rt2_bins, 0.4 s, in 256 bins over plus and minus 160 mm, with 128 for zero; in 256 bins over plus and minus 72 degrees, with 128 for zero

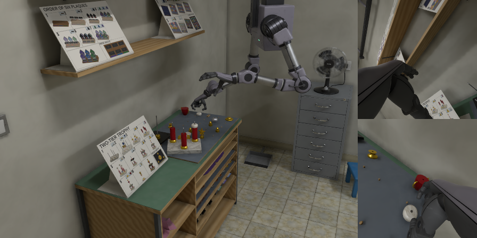R 422 -333 48, 5 14 -99, 94 -34 0, 31, tips 16 15 109, 24 78 110, 5 43 74, -11 41 66, -27 38 59. L 420 286 427, 76 4 -65, -65 20 -73, 96, tips 15 12 123, 26 -105 124, 5 -106 125, -16 -106 122, -40 -102 103. Base. Camera 628 2062 975, -2 -92 -38, -100 4 -4

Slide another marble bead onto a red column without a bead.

0 128 129 110 128 128 128 174 128 128 128 128 128 128 128 128 128 128 128 128 128 128 128 128 128 128 128 128 128 0 128 128 128 128 128 128 128 128 128 128 128 128 128 128 128 128 128 128
